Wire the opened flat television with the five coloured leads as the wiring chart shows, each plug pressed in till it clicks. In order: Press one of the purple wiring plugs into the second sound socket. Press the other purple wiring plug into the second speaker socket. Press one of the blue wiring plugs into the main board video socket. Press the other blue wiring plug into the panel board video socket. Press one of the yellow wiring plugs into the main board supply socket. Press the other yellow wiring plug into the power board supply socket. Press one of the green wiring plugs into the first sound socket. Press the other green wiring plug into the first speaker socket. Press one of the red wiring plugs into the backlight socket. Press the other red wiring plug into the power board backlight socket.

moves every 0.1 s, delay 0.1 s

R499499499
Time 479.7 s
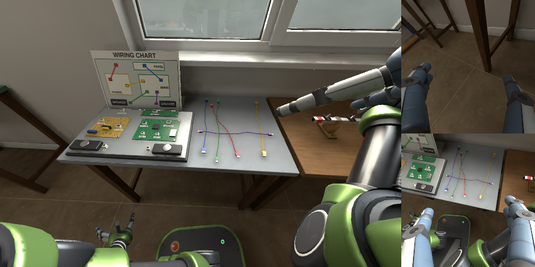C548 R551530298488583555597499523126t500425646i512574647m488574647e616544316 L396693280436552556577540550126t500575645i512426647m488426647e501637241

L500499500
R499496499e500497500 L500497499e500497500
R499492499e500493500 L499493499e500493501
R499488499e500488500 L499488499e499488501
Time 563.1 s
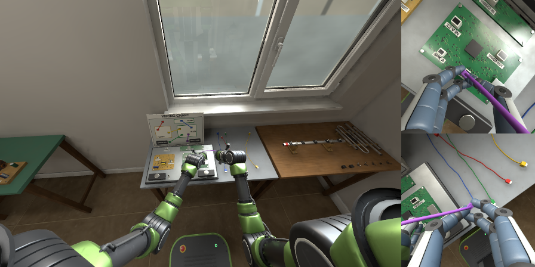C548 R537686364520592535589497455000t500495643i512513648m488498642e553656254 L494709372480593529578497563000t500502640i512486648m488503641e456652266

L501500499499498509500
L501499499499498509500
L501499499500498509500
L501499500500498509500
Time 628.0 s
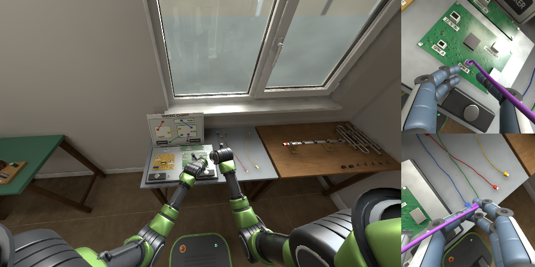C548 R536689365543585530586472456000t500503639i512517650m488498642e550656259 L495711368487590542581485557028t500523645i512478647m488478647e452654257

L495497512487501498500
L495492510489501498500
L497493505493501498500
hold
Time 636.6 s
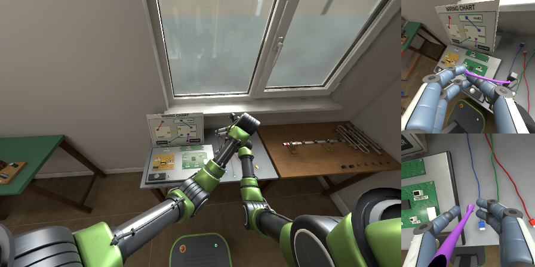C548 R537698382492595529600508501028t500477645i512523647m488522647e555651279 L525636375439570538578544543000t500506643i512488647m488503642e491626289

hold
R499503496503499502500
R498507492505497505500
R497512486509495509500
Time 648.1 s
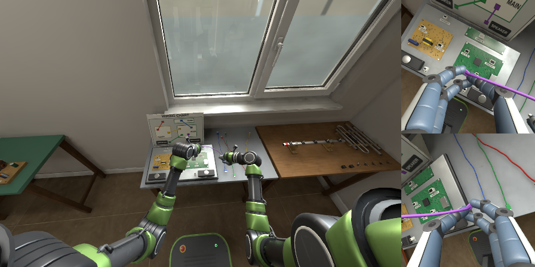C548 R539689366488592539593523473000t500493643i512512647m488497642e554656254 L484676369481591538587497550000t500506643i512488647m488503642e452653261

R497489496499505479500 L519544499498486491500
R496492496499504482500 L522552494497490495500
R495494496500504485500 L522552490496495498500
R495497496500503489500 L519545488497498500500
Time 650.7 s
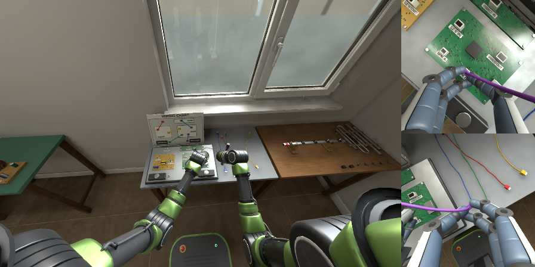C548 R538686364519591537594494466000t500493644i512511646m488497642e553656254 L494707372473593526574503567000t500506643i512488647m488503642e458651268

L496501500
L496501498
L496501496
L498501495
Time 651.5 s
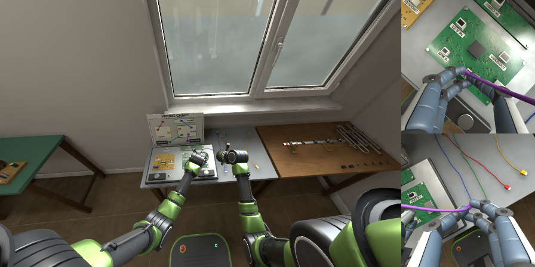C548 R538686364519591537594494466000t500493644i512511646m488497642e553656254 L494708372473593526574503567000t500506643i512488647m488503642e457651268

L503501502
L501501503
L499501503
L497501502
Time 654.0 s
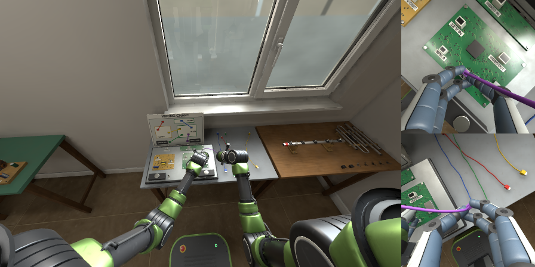C548 R538686364519591537594494466000t500492644i512510646m488496642e553656255 L494710373472593526572502569000t500504642i512487647m488502642e459650269

hold
hold
hold
hold
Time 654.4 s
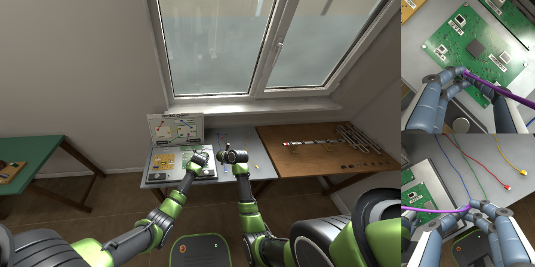C548 R538686364519591537594494466000t500492644i512510646m488496642e553656255 L494711373472593526572502569000t500504642i512487647m488502642e459650269

Lt500479487i500528486m500512493
L499503497500501499500t500489495i500514495m500506497
L499501497500502499500t500501500i500500501m500500501
L499499498500503499500t500501500i500499500m500499500
L499498498499503500500t500502499i500498499m500498499
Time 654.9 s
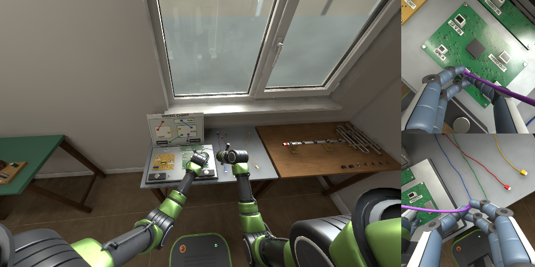C548 R538686364519591537594494466000t500492644i512510646m488496642e553656254 L494710373473593526573502569000t500506643i512486648m488501643e458651269

Lt500502499i500497499m500497499
Lt500509501i500492499m500486502
Lt500510502m500483504
Lt500509502i500497499m500485503
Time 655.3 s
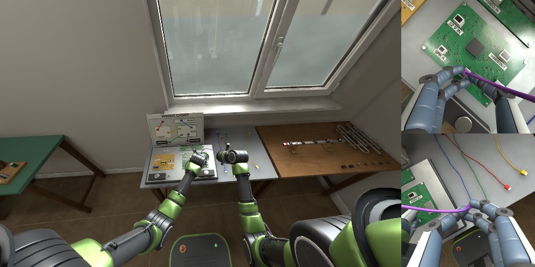C548 R538686364519591537594494466000t500492644i512510646m488496642e553656254 L494710372474593526574502567004t500510643i512482647m488497642e458651268

Lt500506502i500501500m500491503
hold
Lt500502501i500501500m500497501
hold
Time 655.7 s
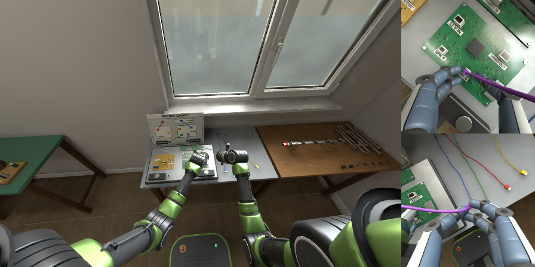C548 R538686364519591537594494466000t500492644i512510646m488496642e553656254 L494710372474593526574502567023t500520645i512480647m488481647e458651268

L499498498t500501500
L499489493
L498479486
L496466475
L492459465
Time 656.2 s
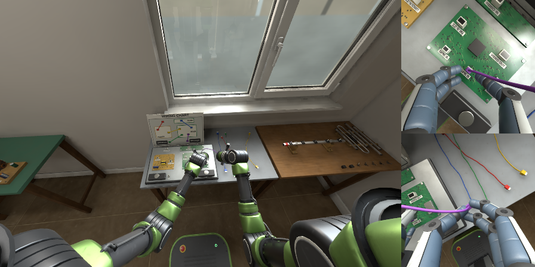C548 R538686364519591537594494466000t500492644i512510646m488496642e553656254 L494707370474593526574502567024t500521645i512480647m488480647e457651266

L482459457500501500500
R498500498 L470464455499502500500
R490504493499501499500 L457470458498505500500
R478508487498502499500 L447475464498508499500
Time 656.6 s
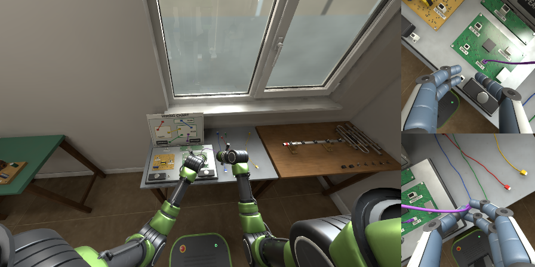C548 R537686364519591537594494466000t500492644i512510646m488496642e553656254 L487693356475593527576502565024t500521645i512480647m488480647e450655253

R462513479498504499500 L440478471500512498500
R448514473498506499500 L436480477502515497500
R438513470500507500500 L437480483506517495500
R433510470501508500500 L440479488510518495500
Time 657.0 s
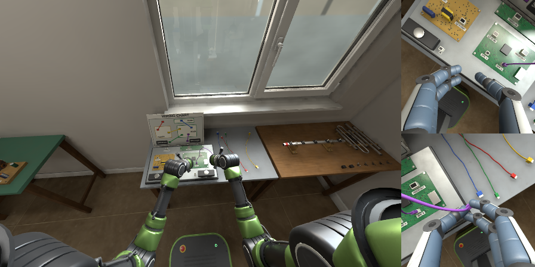C548 R526690358522592534592492462000t500492644i512510646m488496642e553656251 L470688349480593530583500556024t500521645i512480647m488480647e445656243

R431511472503508501500 L445479492514517494500
R431512475503508502500 L451479495517515495500
R435517480502508502500 L457479498518512495500
R441521485501507502500 L463480499518509496500
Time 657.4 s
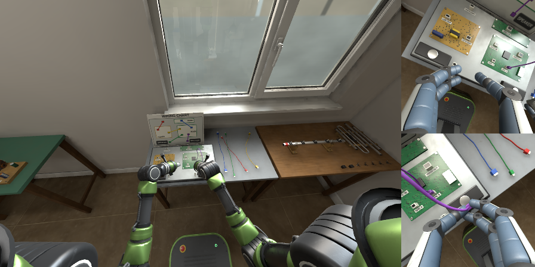C548 R503695349525591534588493453000t500492644i512510646m488496642e552656251 L452681347495588547592486537024t500521645i512480647m488480647e444656231

R451522490500506501500 L470482500516506497500
R462519493 L476485500514503498500
R475512495500502500500 L485490499
hold
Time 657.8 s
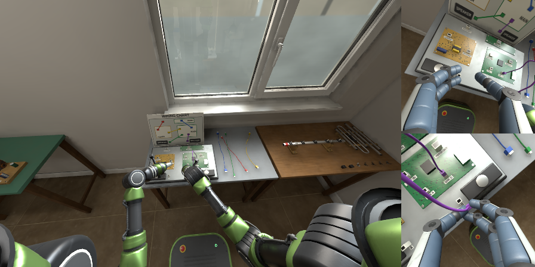C548 R490701346526591532585494448000t500492644i512510646m488496642e548656255 L444676348500580560593478529024t500521645i512480647m488480647e447656227

L498497499502500500500
hold
hold
hold
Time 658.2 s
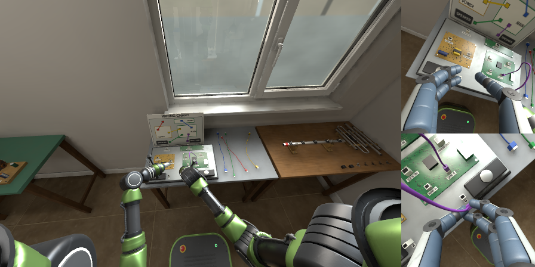C548 R488701346526591532585494448000t500492644i512510646m488496642e547656256 L443675348500579562593477529024t500521645i512480647m488480647e447656227

hold
hold
R501500499
R502500499 L502500499
hold
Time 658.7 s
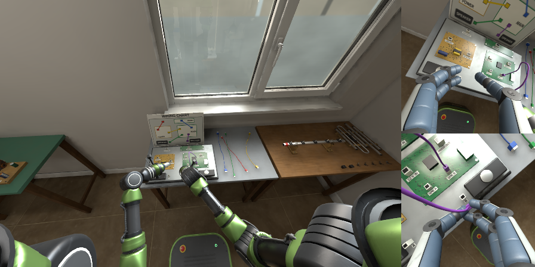C548 R488701346526591532585494448000t500492644i512510646m488496642e547656256 L443675348500579562593477529024t500521645i512480647m488480647e447656227

hold
hold
hold
R501502504499501505500
R502505509499501510500
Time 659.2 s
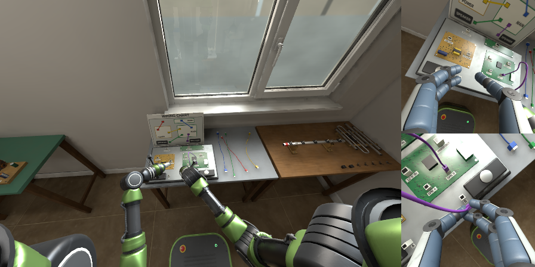C548 R489701346526591532585494448000t500492644i512510646m488496642e547656255 L444675348500579562593477529024t500521645i512480647m488480647e447655226

R503508514498501514500
R503510516498500516500
R503510514498500512500
R502510510
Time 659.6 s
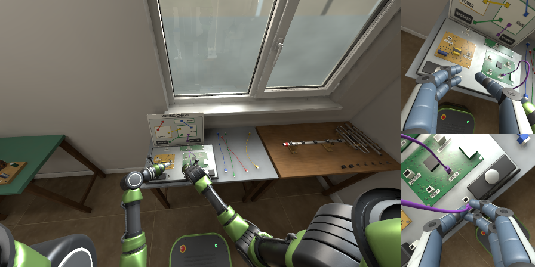C548 R489704350516594530585503447000t500492644i512510646m488496642e548656256 L444675348500579562593477529024t500521645i512480647m488480647e447655226

R502509506500500503500 L500499499
R502507503
R501504502
R500502502
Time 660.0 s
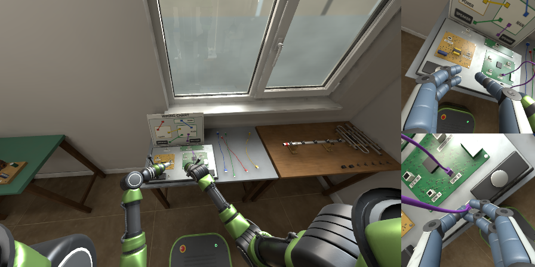C548 R489707353510595529585507447000t500492644i512510646m488496642e548656256 L444675348500579562593477529024t500521645i512480647m488480647e447655226

R499501501
R497501501
R497501499
R497500497
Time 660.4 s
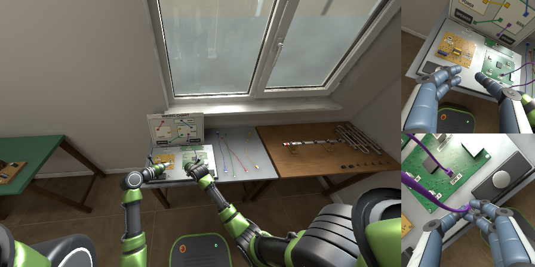C548 R489708353510595529585508447000t500492644i512510646m488496642e548656257 L444675348500579562593477529024t500521645i512480647m488480647e447655226

R499500495
R501500495
R503501496
R505501498
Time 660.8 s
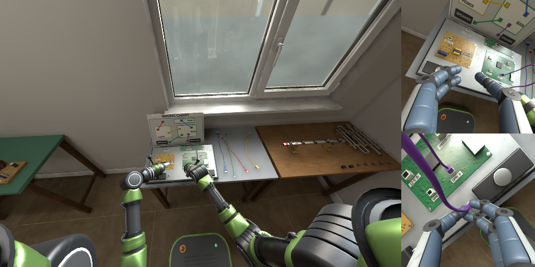C548 R488708352510595529585508447000t500492644i512510646m488496642e548656256 L444675348500579562593477529024t500521645i512480647m488480647e447655226

R505501500
R504502502
R503502503
R501502503
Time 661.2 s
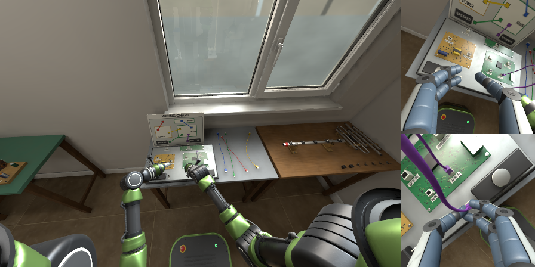C548 R489708353509595530585508447000t500492644i512510645m488496642e549656256 L444675348500579562593477529024t500521645i512480647m488480647e447655227

R500503502
R499503500
R498503499
R498503497
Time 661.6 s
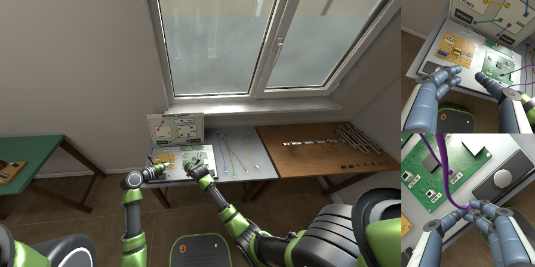C548 R489708353510595529585508447000t500492644i512510645m488496642e548656257 L444675348500579562593477529024t500521645i512480647m488480647e447656227

R500503496
R501503496
R503503497
R503503498
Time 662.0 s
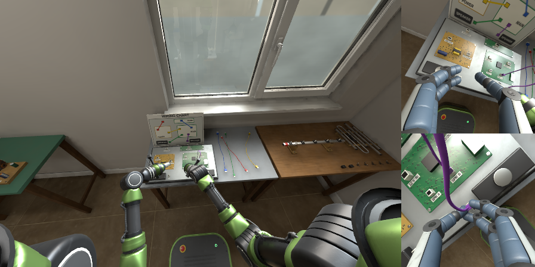C548 R488709353510595530585508447000t500492644i512510645m488496642e548656256 L444675348500579562593477529024t500521645i512480647m488480647e447656227

R503504499
R503504500
R502504500
hold
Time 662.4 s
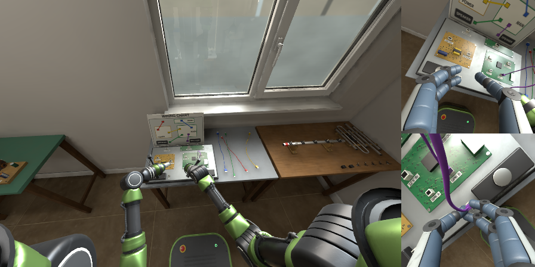C548 R489709353509595530585508447000t500492644i512509645m488496642e548656256 L444675348500579562593477529024t500521645i512480647m488480647e447656227

hold
hold
hold
hold
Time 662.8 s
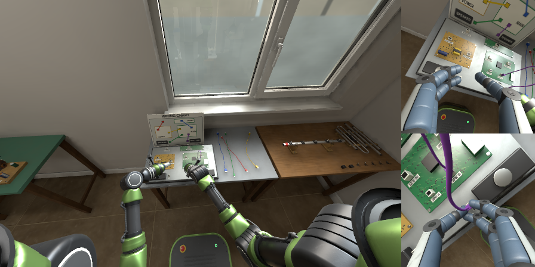C548 R489709353509595530585508447000t500492644i512509645m488496642e548656257 L444675348500579562593477529024t500521645i512480647m488480647e447656227

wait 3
R503504498
R503505498
R504506498
R503507498
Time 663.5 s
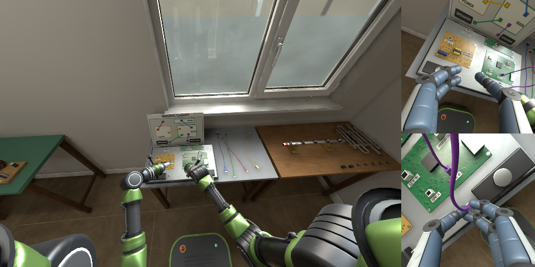C548 R489709353509595530585508447000t500492644i512509645m488496642e548656256 L444675348500579562593477529024t500521645i512480647m488480647e447656227

R503509498
R503509498
R503510498
Rt500523488i500470482
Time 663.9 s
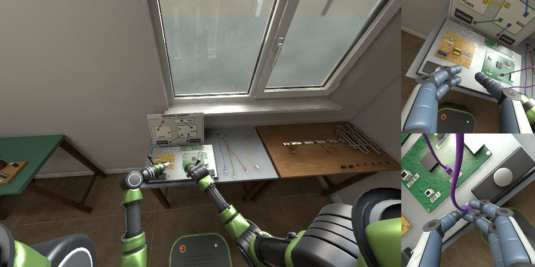C548 R489709353509595530585509447000t500491644i512509645m488496642e548656256 L444675348500579562593477529024t500521645i512480647m488480647e447656227

hold
hold
hold
hold
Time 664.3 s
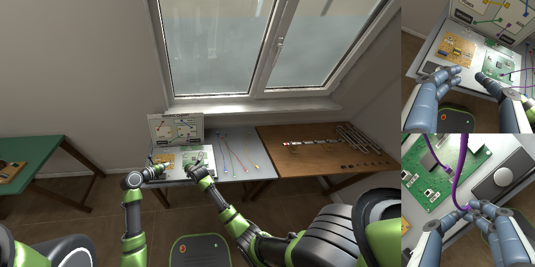C548 R489710353509595530585509447000t500491644i512509645m488496642e548656257 L444675348500579562593477529024t500521645i512480647m488480647e447656227

R504508498499498500500
R504507498499497500500
R504507498499497500500
R504508497
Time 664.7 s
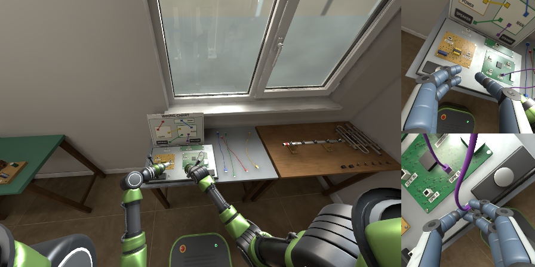C548 R489710353509595530585509448000t500491644i512509645m488496642e549656256 L444675348500579562593477529024t500521645i512480647m488480647e447656227

hold
hold
hold
R503505498499501499500t500512495i500484493m500494497
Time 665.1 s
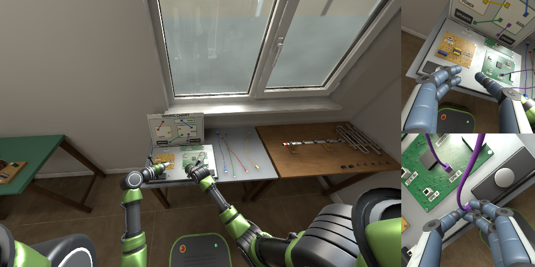C548 R489710353508595531586509450000t500491644i512509645m488496642e549656256 L444675348500579562593477529024t500521645i512480647m488480647e447656227

R503502498499502499500t500499500i500499500m500499500
R503500499t500499500i500501500m500501500
R502499499499503500500t500498500i500503500m500503500
Rt500498500i500504500m500504500
